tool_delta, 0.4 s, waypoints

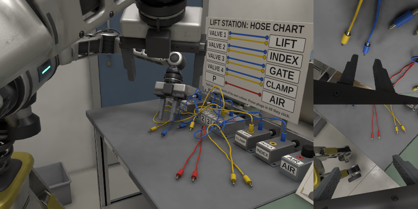R 12 113 472, 4 85 52, 99 5 -16, 100. L 33 371 918, -18 87 -45, 93 0 -37, 30. Base. Camera 431, 0 33 94, 100 0 0

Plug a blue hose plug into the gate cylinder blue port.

L512499543500500499500 B500500500
